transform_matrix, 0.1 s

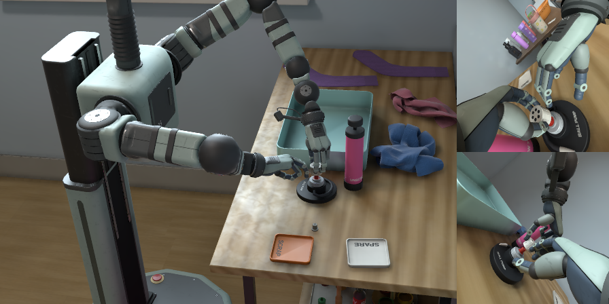R 449 86 66, 43 25 -87, 75 43 50, 33, tips 36 30 103, 22 79 106, 5 72 109, -8 32 64. L 501 128 88, 2 -4 -100, -54 84 -5, 26, tips 13 -19 105, 20 -57 105, 5 -58 105, -8 -36 47. Base. Camera 831 -1401 1158, -30 79 -54, 95 31 -7
right matrix: -0.495 0.753 0.435 0.449 0.869 0.428 0.248 0.086 0.001 0.500 -0.866 0.066; gripper: 0.033; thumb: 0.036 0.030 0.103; index: 0.022 0.079 0.106; middle: 0.005 0.072 0.109; ring: -0.008 0.032 0.064
left matrix: -0.840 -0.542 0.020 0.501 -0.542 0.839 -0.043 0.128 0.006 -0.047 -0.999 0.088; gripper: 0.026; thumb: 0.013 -0.019 0.105; index: 0.020 -0.057 0.105; middle: 0.005 -0.058 0.105; ring: -0.008 -0.036 0.047
base: 0.000 0.000 0.000

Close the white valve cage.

right matrix: -0.495 0.753 0.434 0.449 0.869 0.428 0.248 0.086 0.001 0.500 -0.866 0.066; gripper: 0.030; thumb: 0.053 0.081 0.067; index: 0.022 0.116 0.086; middle: 0.004 0.124 0.090; ring: -0.014 0.110 0.091
left gripper: 0.011; thumb: 0.014 -0.035 0.101; index: 0.019 -0.050 0.103; middle: 0.005 -0.051 0.103
